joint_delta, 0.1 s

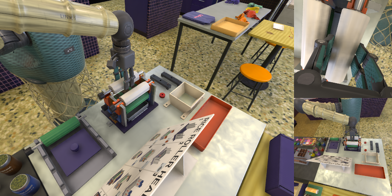R joints 127 32 62 119 -65 -71 -2, 598 -39 1014, 0 0 -100, -98 22 0, 45. Torso joints 582. Base. Camera 914 -418 1432, -32 60 -73, 86 51 5

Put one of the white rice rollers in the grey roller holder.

R524516522486534460477490 T501 B500500500
